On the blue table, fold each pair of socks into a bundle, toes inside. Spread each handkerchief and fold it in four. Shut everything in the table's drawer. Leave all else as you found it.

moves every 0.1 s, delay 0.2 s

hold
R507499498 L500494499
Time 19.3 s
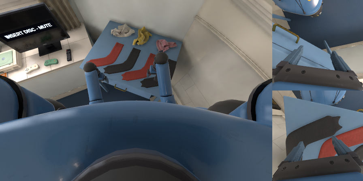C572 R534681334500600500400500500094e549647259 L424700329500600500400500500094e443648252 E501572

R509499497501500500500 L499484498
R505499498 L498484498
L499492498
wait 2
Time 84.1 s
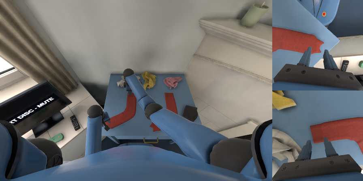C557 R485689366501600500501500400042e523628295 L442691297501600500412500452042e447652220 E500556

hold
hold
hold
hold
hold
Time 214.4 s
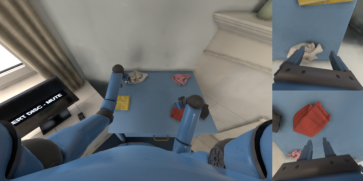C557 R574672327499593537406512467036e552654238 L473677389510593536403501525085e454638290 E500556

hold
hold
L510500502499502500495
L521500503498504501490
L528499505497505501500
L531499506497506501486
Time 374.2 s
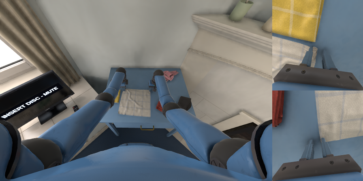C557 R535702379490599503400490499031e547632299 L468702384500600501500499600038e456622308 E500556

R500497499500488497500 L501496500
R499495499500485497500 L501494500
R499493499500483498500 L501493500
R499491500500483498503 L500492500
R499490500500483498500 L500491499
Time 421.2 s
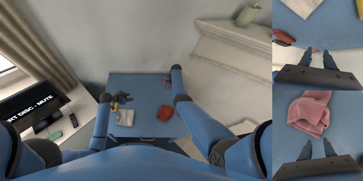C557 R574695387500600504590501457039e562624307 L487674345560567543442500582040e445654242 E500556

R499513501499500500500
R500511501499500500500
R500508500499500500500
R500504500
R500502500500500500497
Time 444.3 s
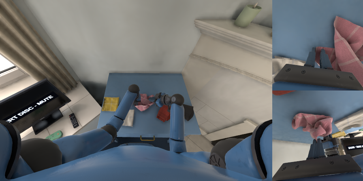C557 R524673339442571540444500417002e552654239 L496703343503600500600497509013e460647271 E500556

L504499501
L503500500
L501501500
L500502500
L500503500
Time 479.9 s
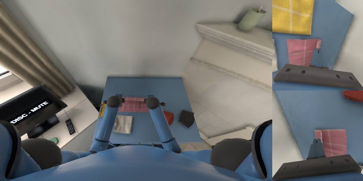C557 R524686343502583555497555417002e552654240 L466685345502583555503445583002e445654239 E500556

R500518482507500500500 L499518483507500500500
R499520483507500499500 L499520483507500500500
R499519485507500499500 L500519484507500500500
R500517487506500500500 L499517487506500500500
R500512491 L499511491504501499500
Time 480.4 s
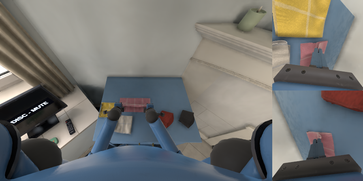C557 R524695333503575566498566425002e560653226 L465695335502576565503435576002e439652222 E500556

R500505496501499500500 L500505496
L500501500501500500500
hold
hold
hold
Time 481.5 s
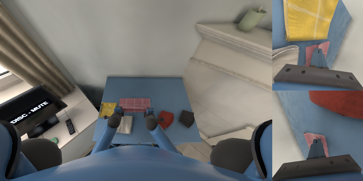C557 R524699330503567574497574433002e565651220 L465699332502568573502426568002e436650215 E500556

R501499499502500500508 L499499499502500500508
hold
hold
hold
R500500499
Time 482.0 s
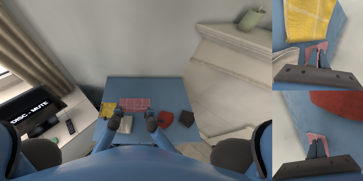C557 R524698330503563578497578437006e566650218 L464698332503563578502422563010e434650213 E500556

hold
R500500500500500499505 L500500500500500500505
R500499500 L500500499
R500499498 L500499498
R500498493498500500500 L500498493498500500500
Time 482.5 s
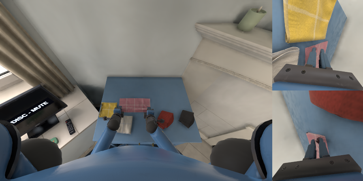C557 R524698330503563578497578437015e567650218 L464698332502563578502422563015e434650213 E500556

R499497488497500501500 L500497488497500500500
R499495486497500501500 L500495485497500501500
R500493485496500500505 L499493485496500501505
R501490489493500500500 L498490489493500500500
R501488493490500500508 L498488493490500500507
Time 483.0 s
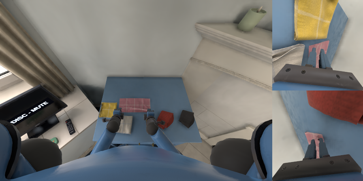C557 R524696325503566575497575434015e569650217 L464696327502566575503425566015e432649210 E500556

R501486495489500500500 L498486495489500500500
R502484496490500501500 L498484496490500501510
R501484496492500501500 L499484497492500501500
R501487497494500500500 L499487497494500500500
R500493498496500500500 L499493498496500500500
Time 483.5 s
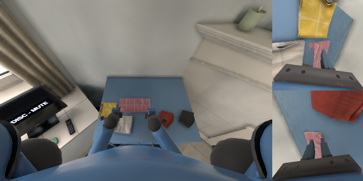C557 R525689321502578563497563422023e567650217 L463689323502578562503438578025e434649211 E500556

R500497500499500500503
hold
hold
L500499500
hold
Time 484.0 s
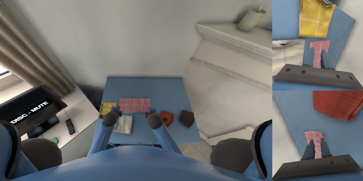C557 R525686320502581559497559419023e565651218 L463686322502581558503442581025e435650213 E500556

hold
hold
R498500500498502501500 L497500501
R495500501497504503500 L494499501499499500500
R492500503497504504500 L492499501498499500500
R491500503497505504503 L490499501
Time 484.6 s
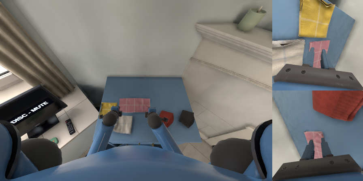C557 R525686320503581558495558419026e565651219 L462686323502581559503441581025e436650214 E500556

R491499503496506505500 L489498502499500500500
R491499503495506505500 L488498502498499500500
R490500503495506505500 L487498502498499500500
R489500503496507506500 L487499502498500500503
R488499503495507506500 L486498502497499500500
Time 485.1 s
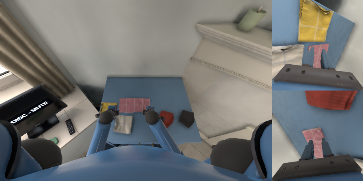C557 R520686322501585552483551416029e562652225 L457685323501583556502444583025e439650214 E500556

R488499504495507506500 L486498502497499500500
R488499504495508506503 L486499502498499500500
R488500503494508506500 L486499502498499500500
R487499504494507507500 L486498502497500500500
R487499504495508507504 L486498502497500500500
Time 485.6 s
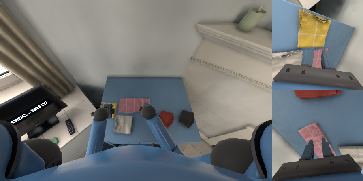C557 R514686324498590544466541415029e557654233 L449685324501585552500448585028e443651216 E500556

R487500504495508507500 L486498502498499500500
R487500504494507506500 L486498502498499500500
R487499504494507506500 L487498502498499501500
R486499504495508506500 L488499501497499501503
R487500504495507506500 L489499501497499500500
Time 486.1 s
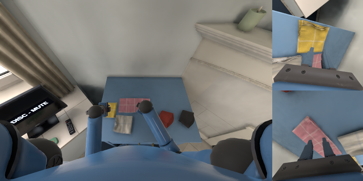C557 R507686326493593535449526418033e552654241 L441684326500588548500452588028e446652220 E500556

R487500504495507506503 L490499502
R488499505496508504500 L491499502498500500500
R488499505497508503500 L492499501
R488500505497508501500 L493499501499500500500
R489500505497508500500 L493499501
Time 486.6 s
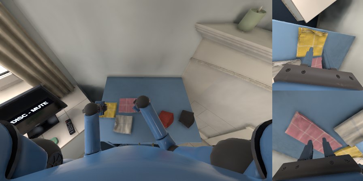C557 R499686328487595528435513425033e547654248 L436683326500590544499456590031e447653224 E500556

R489501505497507500500 L493499501499500500500
R488501506498506500500 L493499501
R488501506498506499500 L493499501499500500500
R487500506498506499503 L494499501
R487501507498505500500 L495499502
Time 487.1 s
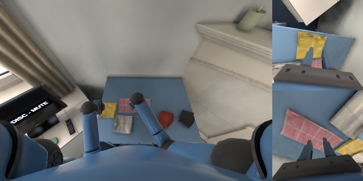C557 R493686331490597524425509434036e542652254 L432683327500590543499457590031e447653227 E500556

R487502507498505500500 L494500502499499500500
R487501507499505500500 L494500501
R487501506499505500500 L495499501
R488502506498505500500 L495499501
R487502507498506500500 L495499501499500500500
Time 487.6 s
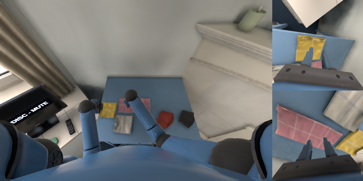C557 R486687335494597521419508442039e536650261 L428683328500591541498459591031e447654230 E500556

R487503506498506500500 L495499501
R487503506498507500503 L495499501
R488503506497508500500 L495500500499500501500
R488503505497508499500 L495500500499500501503
R488503504497509499500 L496499501499500500500
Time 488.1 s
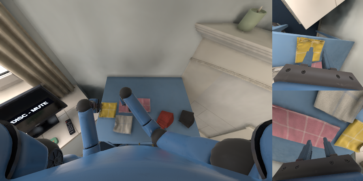C557 R479689338497598518413506452039e530647267 L426682328500591540498460591031e447654232 E500556

R488503504497511500500 L496499501498500500500
R489504503496512500500 L495500500
R490505503495513499500 L495500500499500500500
R490504502495515499500 L495499500498500500500
R490504501495517499500 L495499500498500500500
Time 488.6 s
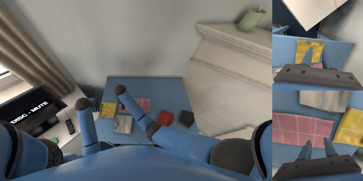C557 R472691341501599512405504469042e524643273 L423682329499592538498462592034e446654234 E500556

R490506501494517499500 L495500500498500500500
R490507500495515499500 L495500500498500500500
R491512500497509498500 L495500500
R493516499499503497500 L496500500
R496511499
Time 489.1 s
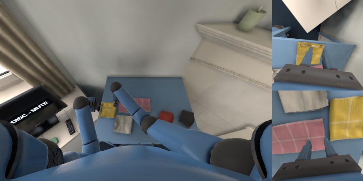C557 R467694341505600501400505498042e516636281 L420682329499594535498465594034e445654237 E500556

R499503500500500499500
hold
hold
R500504500
R500508500
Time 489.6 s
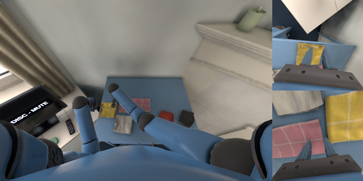C557 R465699341509600499400509501042e513633283 L419682329499594534498466594034e445654238 E500556

R500508500
R500507500501500500500
R500504500
R501502499
hold
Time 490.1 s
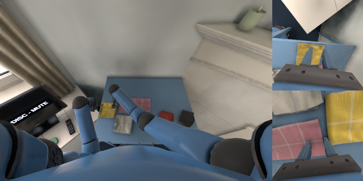C557 R465702341509600500400509501042e513633283 L419682329499594534498465594034e445654238 E500556

hold
hold
R500501500
R500503500
R500504500
R501504500500500500496
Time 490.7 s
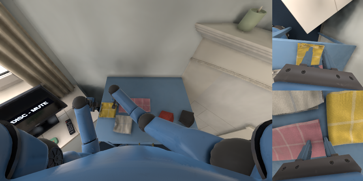C557 R465703341509600500400509501042e513633283 L419682329499594534498465594034e445654238 E500556

R502504500
R503504500500500500489
R504504500
R506503500500500499483
R508503499
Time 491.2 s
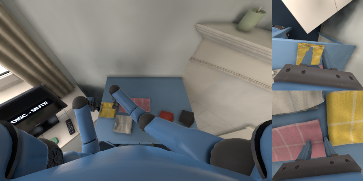C557 R465703342507600500400507501042e514633283 L419682329499594535498465594034e445654238 E500556

R507503499500500498493
R507503499
R507503500500500499493
R506504500
R506503500500500499493
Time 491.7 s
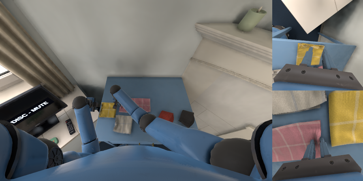C557 R467703342507600500400507501020e515634282 L419682329499594535498465594034e445654238 E500556

R507504499500500498493
R506504499
hold
hold
R502503499
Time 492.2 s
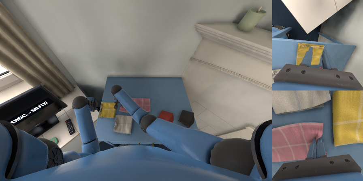C557 R468704342508600500400508501005e516635282 L419682329499594535498465594034e445654238 E500556

hold
R502504499
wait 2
R501501500
R501502499
R501501499500499501500
R502499499
R502496500500500502500
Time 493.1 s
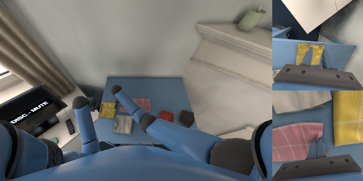C557 R469703341508600500400508501005e516635282 L419682329499594535498465594034e445654238 E500556

R502492500500500503500
R505488500500500504500
R507486500500500505500
R507487499500500504500
R506489499500500503500
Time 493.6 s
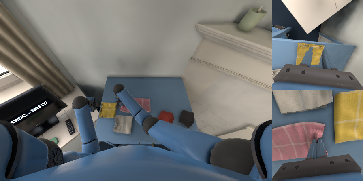C557 R471699341502600500400502500005e519638280 L419682329499594534498465594034e445654238 E500556

R503493500
R501498500
hold
hold
hold
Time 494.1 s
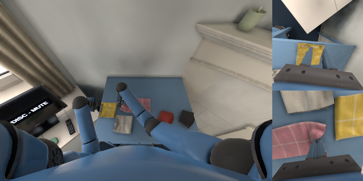C557 R473696341498600500400498500005e523640278 L419682329499594535498465594034e445654238 E500556

R505494500500500503500
R510487500500500506500
R515483500500500508500
R517481500500501509500
R518482500500501509500
R518484500499500509500
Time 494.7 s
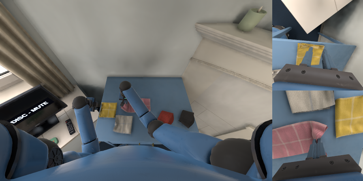C557 R477691341491600500400491500005e527643276 L419682329499594534498465594034e445654238 E500556

R519488500499500510500
R519491500500500511500
R520493499500500512500
R522494499500500512500
R522495500500500512500
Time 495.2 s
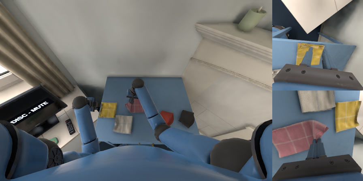C557 R487683341472596500404472501005e537647272 L419682329499594534498465594034e445654238 E500556

R521496500500500512500
R521499500500500511500
R520502500501500510500
R520506499500500510500
R520509499500500510500
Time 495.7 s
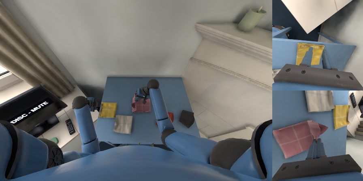C557 R499681341451587500413451501005e546650266 L419682329499594535498465594034e445654238 E500556

R520512500500500511500
R519513500500500511500
R518513500500500511500
R518513500500500511500
R518515499500500511500
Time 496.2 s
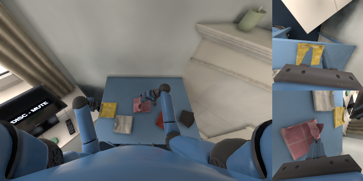C557 R509686341434575500425434501005e551651262 L419682329499594535498465594034e445654238 E500556

R518516499501500512500
R516514500501500511500
R513511500500500509500
R507506500
hold
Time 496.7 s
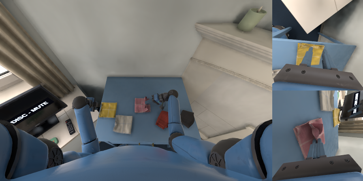C557 R519694341419559500441419500005e555651262 L419682329499594535498465594034e445654238 E500556

hold
hold
hold
hold
R500499500500500503500
